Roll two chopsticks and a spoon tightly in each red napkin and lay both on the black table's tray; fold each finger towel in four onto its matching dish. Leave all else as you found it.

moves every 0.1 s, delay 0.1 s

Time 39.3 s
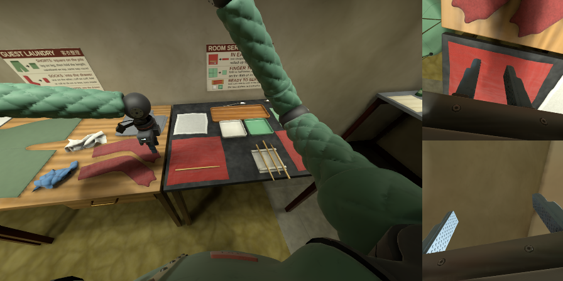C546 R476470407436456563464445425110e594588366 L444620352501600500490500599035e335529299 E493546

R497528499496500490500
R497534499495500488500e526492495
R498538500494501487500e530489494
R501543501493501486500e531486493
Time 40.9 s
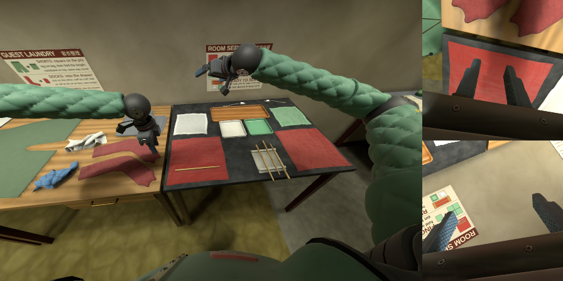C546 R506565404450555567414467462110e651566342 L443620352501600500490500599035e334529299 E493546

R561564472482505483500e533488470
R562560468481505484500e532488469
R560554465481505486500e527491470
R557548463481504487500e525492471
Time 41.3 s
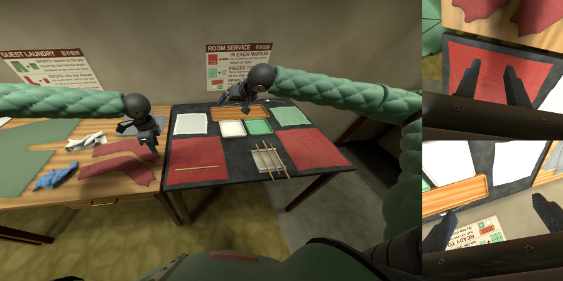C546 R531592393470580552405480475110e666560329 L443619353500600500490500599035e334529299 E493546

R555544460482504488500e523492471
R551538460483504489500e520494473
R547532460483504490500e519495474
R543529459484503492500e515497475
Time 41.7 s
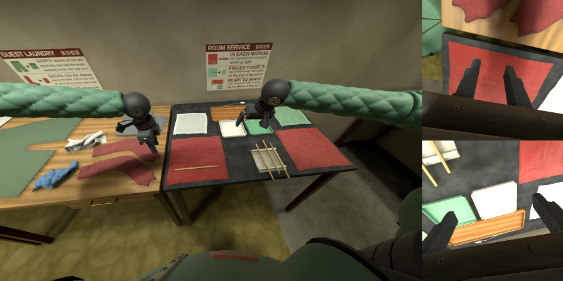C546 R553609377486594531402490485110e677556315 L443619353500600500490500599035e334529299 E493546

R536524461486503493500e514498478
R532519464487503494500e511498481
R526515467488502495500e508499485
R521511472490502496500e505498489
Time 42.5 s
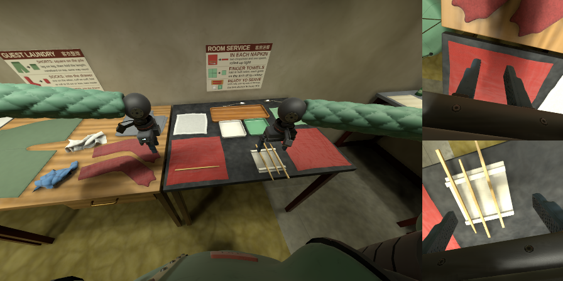C546 R575624353499600502400499492110e687554297 L443620353500600500490500599035e334529300 E493546

hold
hold
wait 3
R498499499
R498499500
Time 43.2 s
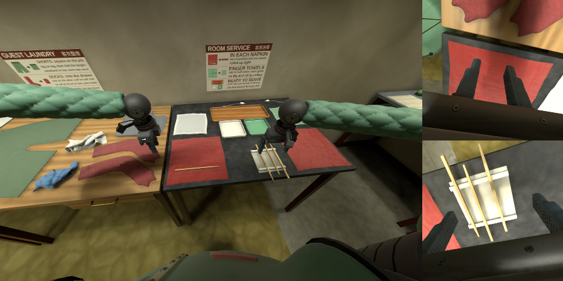C546 R576624352500600500400500492110e688554296 L443620353500600500490500599035e334529300 E493546

hold
R499498499
hold
R499499499500500500492
R499502500
R499506502500499500475
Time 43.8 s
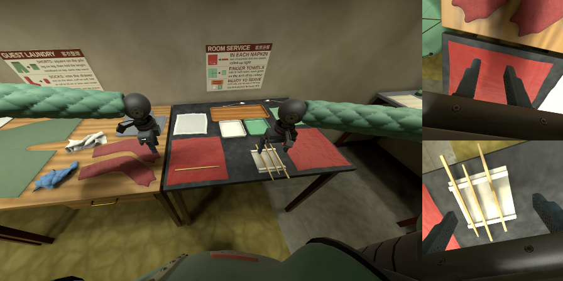C546 R575624352500600500400500492110e687554296 L443620353500600500490500599035e334529300 E493546

R499511504
R499516506500498500478
R498520507500498500500
R498522508500498500477
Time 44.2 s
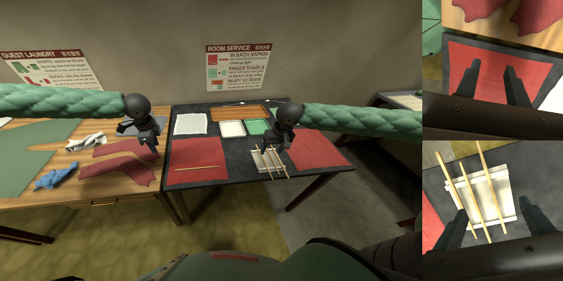C546 R575629354500600500400500491064e687556298 L443620353500600500490500599035e334529300 E493546

R498523508500498500500
R499523508500497500482
R499524507
R499525506500498500500e493505513
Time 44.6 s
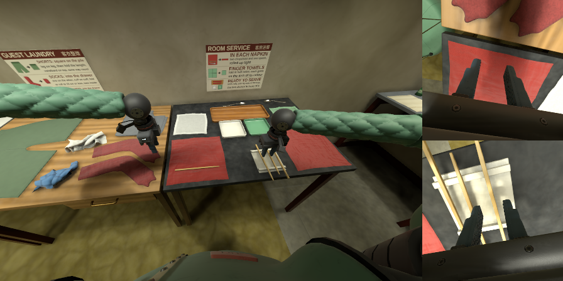C546 R575639358500600500401500487024e685559301 L443620353500600500490500599035e334529300 E493546

R499525504e492506513
R498523501
R499518499
R499511498
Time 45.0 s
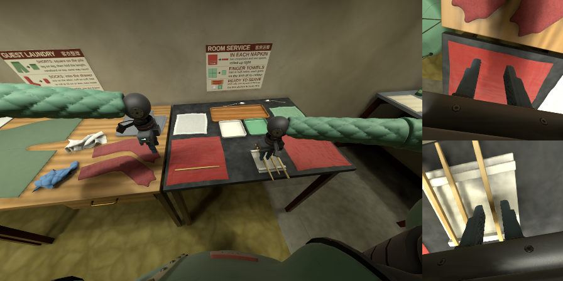C546 R575650360500600499401500486024e683561304 L443620353500600500490500599035e334529300 E493546

R500504499
hold
hold
R499499499
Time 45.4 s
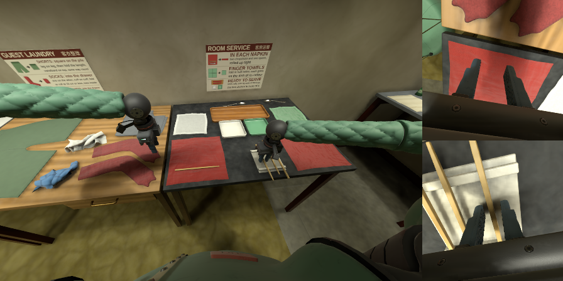C546 R575653360500600499401500486024e683563305 L443620353500600500490500599035e334529300 E493546

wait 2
R499498499500500500497
hold
R500498499500500500497
hold
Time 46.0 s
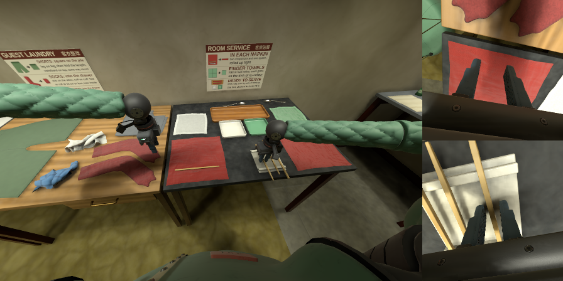C546 R574653360500600499401500486018e682563305 L443620353500600500490500599035e334529300 E493546

R499499499500500500497
R499499499
R499498499501500500497
hold
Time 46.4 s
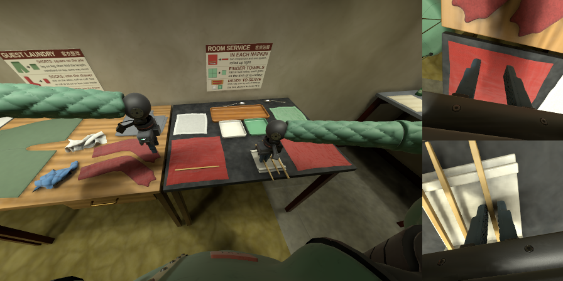C546 R575653360500600499401500486012e682563305 L443620353500600500490500599035e334529300 E493546

R499498499500500500497
hold
R500499499500500500497
hold
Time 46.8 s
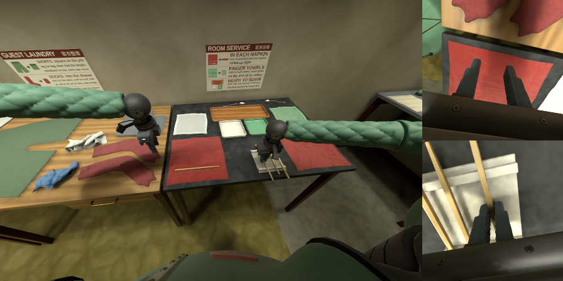C546 R574653360499600499401499486007e683563305 L443620353500600500490500599035e334529300 E493546

hold
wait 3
R499493499
R498486499
R497478499
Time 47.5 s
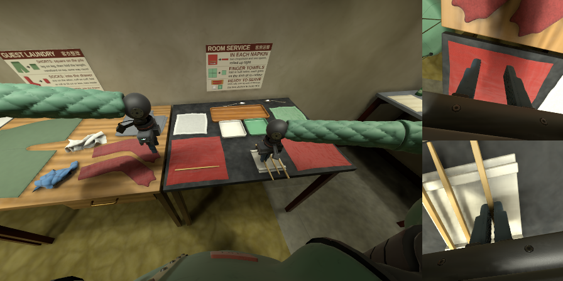C546 R575652360499600500401499486006e683562304 L443620353500600500490500599035e334529300 E493546

R495472499500500499500
R490470499500498499500
R484473499500495499500
R478483498500490500500e487496522
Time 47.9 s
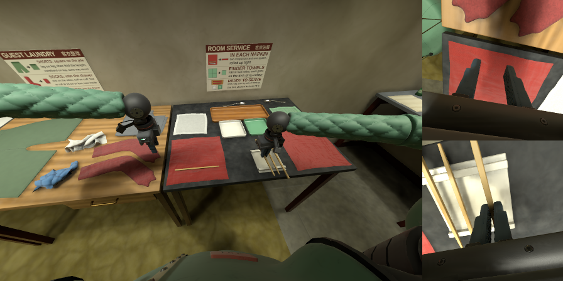C546 R572641360500600500401500484006e683560305 L443620353500600500490500599035e334529300 E493546

R472492498500486500500e482498529
R470498497500485500500
R469499497500484500500
R468499497500484500500
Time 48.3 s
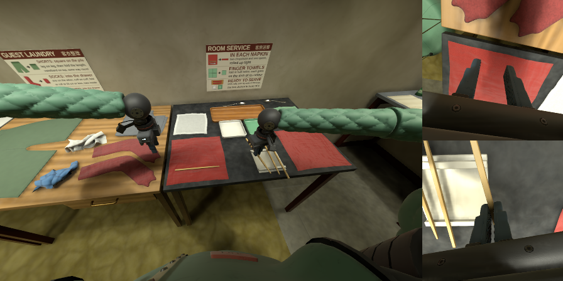C546 R561639359500600500406500466006e677559314 L443620353500600500490500599035e334529300 E493546

R468500497500484500500
R468501497500484500500
R468500497500484500500e473502531
R468500497500484500500e473502530
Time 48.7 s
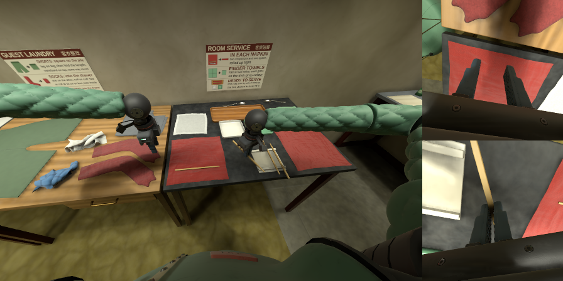C546 R548639358501600500417500445006e669561325 L443620353500600500490500599035e334529299 E493546

R469500498501485501500e473503527
R469500497500485501500e473504526
R469500497500485500500e471503527
R469500497500484500500
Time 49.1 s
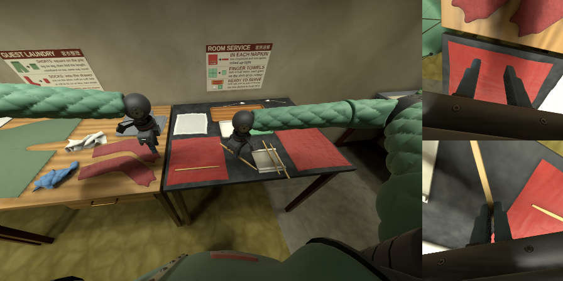C546 R535640358500600500431500428006e659562336 L443620353500600500490500599035e334529299 E493546

R469500498500484500500
R470500498500484500500
R469500497500484500500
R470500497500485501500
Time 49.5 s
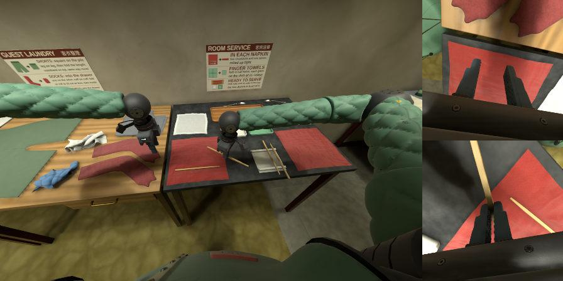C546 R523641357501600500449500414006e647563346 L443620353500600500490500599035e334529299 E493546

R469500497500484501500e468500521
R469500498501484500500
R469500497501484500500
R470501497500484500500
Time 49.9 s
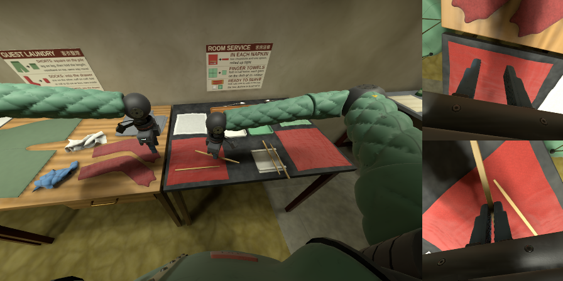C546 R510641356501600500470501405006e635562354 L443620353500600500490500599035e334529299 E493546

R470501497500485500500
R470500497500485500500
R471501497500484501500
R472505498500485501500e470504512
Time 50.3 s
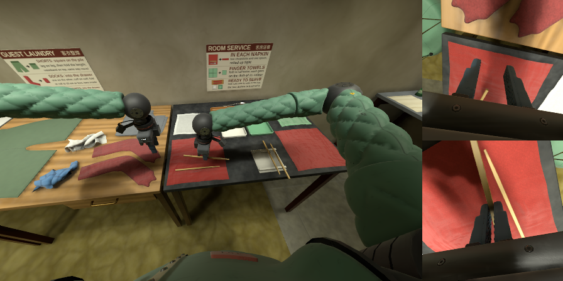C546 R497642355501600500492500400006e622564361 L443620352501600500490500599035e334529299 E493546

R476511498500487500500e470505511
R482518498500491500500
R490523498500495500500
R495521499
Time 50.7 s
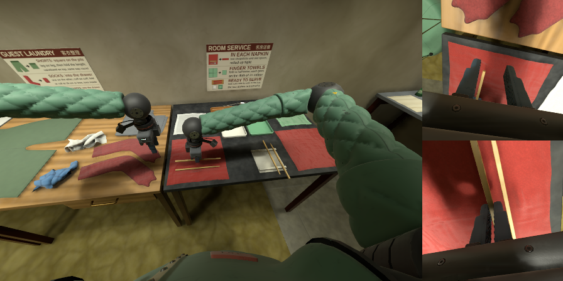C546 R488648355501600500508500400006e611565365 L444620352501600500490500599035e335529299 E493546

R498515499500499501500
R500507498500499501500
hold
R500499500
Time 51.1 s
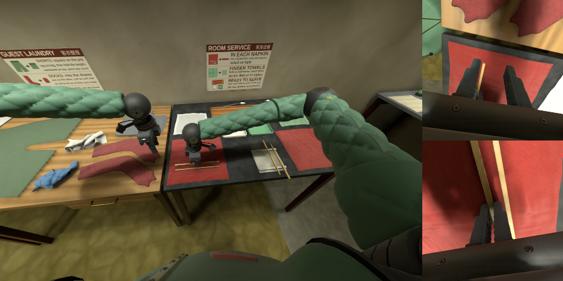C546 R487653355500600500510500401006e609570365 L444619352500600500490500599035e335529299 E493546

hold
hold
R501499499
R501500499
R501501499
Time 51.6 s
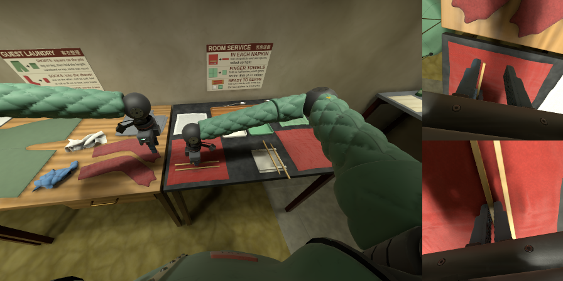C546 R487654355500600500510500401006e609570365 L443620352501600500490500599035e335529299 E493546

R501501499
R501501499
R501501499
R501501499
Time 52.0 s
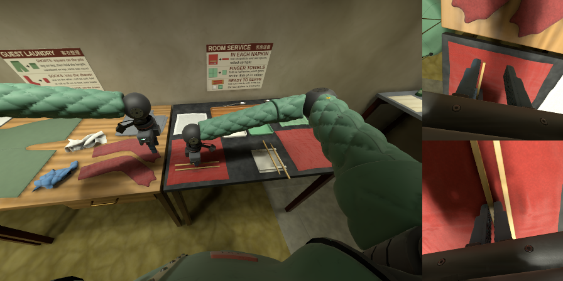C546 R487654355500600500510500401006e609571365 L443619352501600500490500599035e335529299 E493546

R501501498
R501501498
R501501499
R501502499
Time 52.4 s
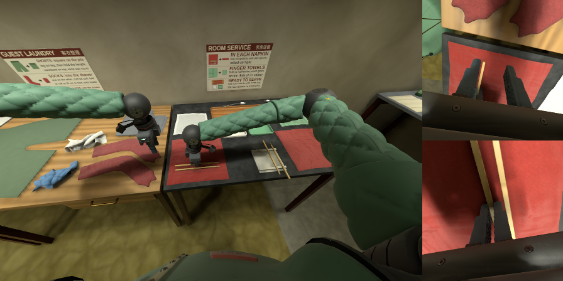C546 R487655355500600500510500401006e609571365 L443619352501600500490500599035e335529299 E493546

R501502499
R501501499
R501499499
hold
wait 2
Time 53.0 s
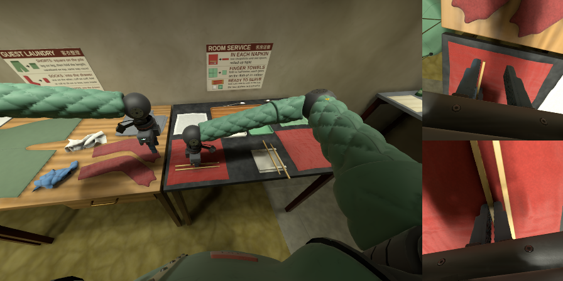C546 R487656355500600500510500401006e609572365 L443620352501600500490500599035e335529299 E493546

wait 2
R501499499501500500503
hold
R501498499500500500504
hold
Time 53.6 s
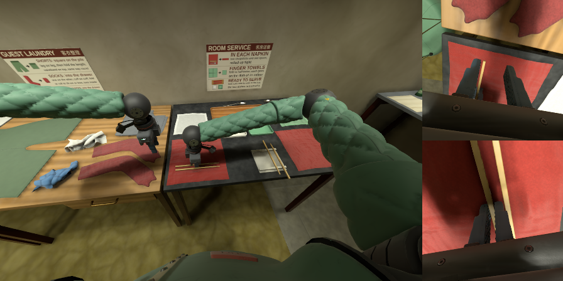C546 R487656355500600501510501401011e609571365 L443619352501600500490500599035e335529299 E493546

hold
hold
R501498499
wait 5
R502499499
hold
hold
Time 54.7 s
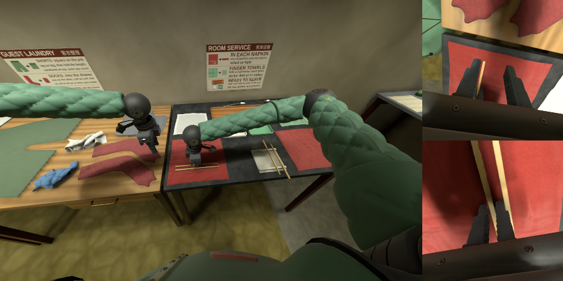C546 R487656355500600500510500401011e609571365 L443619352501600500490500599035e335529299 E493546

hold
R501492499
R501483499
R501471500
R502464502500500500505
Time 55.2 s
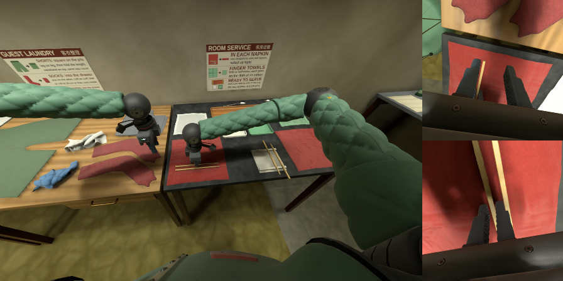C546 R487652354500600500510500401011e609570365 L443620352501600500490500599035e335529299 E493546

R509463513
R518468526501500500509e520480495
R525477537502500501500e524481492
R527486540503500501504e524488491
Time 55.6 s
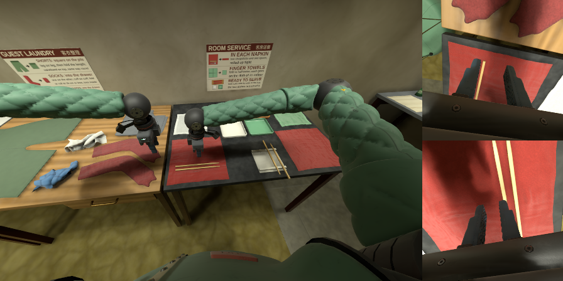C546 R492638362500600501510501401020e615562364 L444619352501600500490500599035e335529299 E493546

R528490543
R528491544502500500505
R529490544503500500500
R529491542503500500504
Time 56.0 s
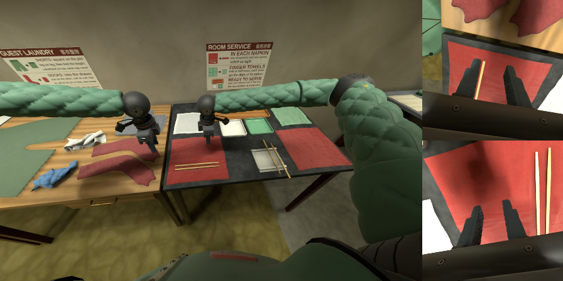C546 R503633380499600504510504401029e625556360 L443618352501600500490500599035e334528299 E493546

R529490543503500500500e515495492
R529490544503500500505e513494493
R528490544e509495495
R529492544502500500504e507498496
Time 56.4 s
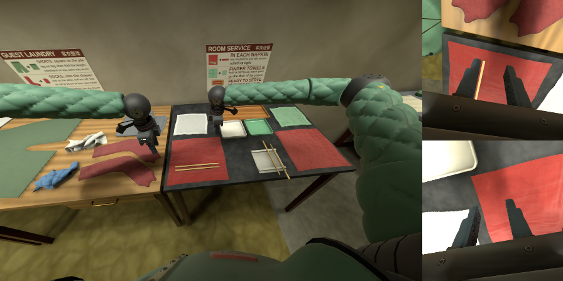C546 R514631398499600508511508401038e633555356 L443620352501600501490500599035e334529299 E493546

R528489543503500501500e507496496
R528490543503500500504
R529490544503500500500
R528491545503500500504
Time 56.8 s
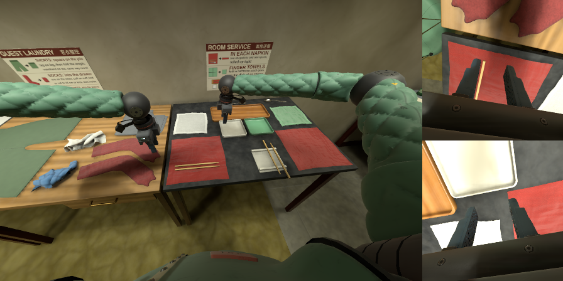C546 R526626417499599510511511401046e637551353 L443619352500600500490500599035e334529299 E493546

R527494544503500500500
R526495544503500500500e495502503
R526497545503500501500e492502505
R526499545503500501500e492503505
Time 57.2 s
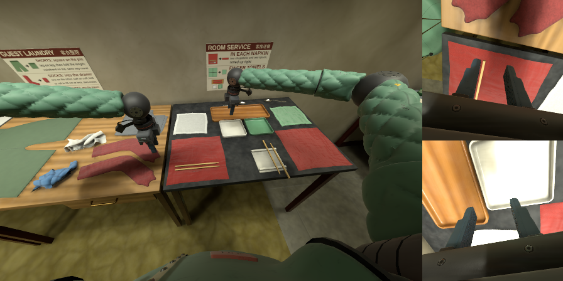C546 R537625435499599514511514402050e638552352 L443619352500600500490500599035e334529298 E493546

R526502545503500500500e488507507
R525503546504500500500e484509510
R524502546504500500500
R525505544503500500500
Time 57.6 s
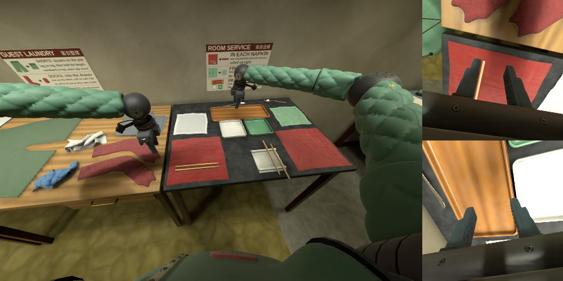C546 R547627455498598518511518402050e636553353 L443620352500600500490500599035e334529298 E493546

R525505545503500500500
R524504546504500500500e475510513
R524504545504500500500e471510516
R524503545504500500500e469511515
